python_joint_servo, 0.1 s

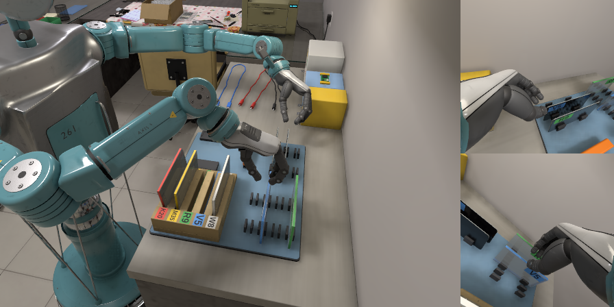R joints 98 19 -74 77 50 -75 52, 674 -72 127, 17 2 -99, 98 10 17, 16, tips 15 32 124, 21 62 125, 4 62 125. L joints 90 43 -73 68 99 -46 37, 689 203 94, 2 -71 -71, -100 -7 4, 15, tips 14 -32 124, 21 -62 126, 5 -62 125. Torso joints 269. Base. Camera 751 -537 586, -24 72 -65, 95 31 0
right.servo_j([1.715, 0.329, -1.290, 1.340, 0.865, -1.308, 0.899])
right.gripper.move(0.016)
right.move_thumb(0.015, 0.032, 0.124)
right.move_index(0.021, 0.062, 0.125)
right.move_middle(0.004, 0.062, 0.125)
left.servo_j([1.565, 0.753, -1.273, 1.185, 1.728, -0.806, 0.642])
left.gripper.move(0.015)
left.move_thumb(0.014, -0.032, 0.124)
left.move_index(0.021, -0.062, 0.126)
left.move_middle(0.005, -0.062, 0.125)
torso.move(0.269)
base.move(0.000, 0.000, 0.000)

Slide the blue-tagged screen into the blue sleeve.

right.servo_j([1.689, 0.323, -1.299, 1.320, 0.836, -1.270, 0.902])
right.move_thumb(0.014, 0.031, 0.124)
right.move_middle(0.005, 0.063, 0.125)
left.servo_j([1.565, 0.754, -1.271, 1.186, 1.729, -0.806, 0.641])
left.move_index(0.022, -0.062, 0.125)
left.move_middle(0.005, -0.062, 0.124)
